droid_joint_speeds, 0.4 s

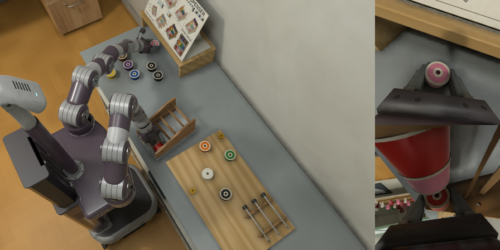R joints -48 38 17 110 139 -45 -10, 325 -46 63, 13 -55 -82, 99 11 8, 64. L joints 38 66 40 22 -92 -23 -105, 651 540 22, 80 13 -59, 17 -98 1, 55. Torso joints 639. Base. Camera 86 -603 1548, 26 35 -90, 83 -55 2

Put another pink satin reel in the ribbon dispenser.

[0.03, -0.32, -0.05, 0.18, 0.06, -0.06, 0.08, 0.32, 0.04, -0.58, 0.55, 0.13, 0.14, -0.06, -0.15, 0.51, 0.000, 0.000, 0.000, 0.000]
